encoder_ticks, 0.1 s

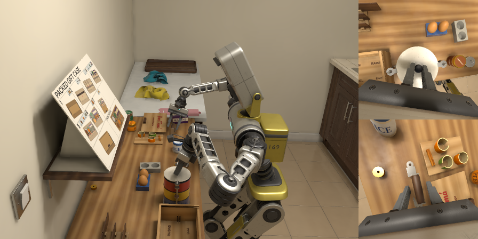R joints 63 96 -72 107 -73 60 -85, 382 -419 54, 29 31 -90, 96 -4 29, 42. L joints 92 66 -72 141 -91 91 56, 341 194 163, 34 -11 -93, -32 -95 0, 19. Torso joints 348. Base. Camera 336 1408 981, 1 -90 -43, -100 -2 3
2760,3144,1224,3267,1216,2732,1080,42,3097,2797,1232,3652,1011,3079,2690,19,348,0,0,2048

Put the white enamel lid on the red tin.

2757,3142,1221,3267,1213,2726,1081,42,3090,2800,1228,3655,1001,3074,2690,0,348,0,0,2048
